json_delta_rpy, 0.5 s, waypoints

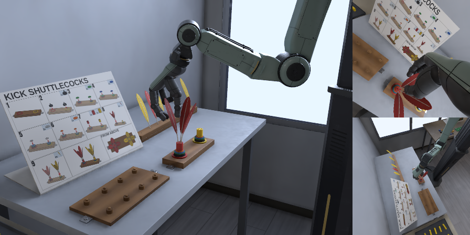R 301 399 1002, -27 -13 -95, 80 51 -30, 28, tips 19 33 149, 31 79 150, 8 80 150, -13 48 79. Base. Camera -632 945 1344, 81 -49 -31, -52 -85 1

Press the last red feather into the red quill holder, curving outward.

{"arm": {"position": {"x": 9.5, "y": 5.1, "z": 36.5}, "rotation": {"roll": 2.2, "pitch": -2.8, "yaw": -0.3}, "thumb": {"thumb_x": 0.0, "thumb_y": 0.1, "thumb_z": 0.0}, "index": {"index_x": 0.0, "index_y": 0.1, "index_z": 0.0}, "middle": {"middle_x": 0.0, "middle_y": 0.1, "middle_z": 0.0}, "ring": {"ring_x": 0.0, "ring_y": 0.1, "ring_z": -0.6}}}
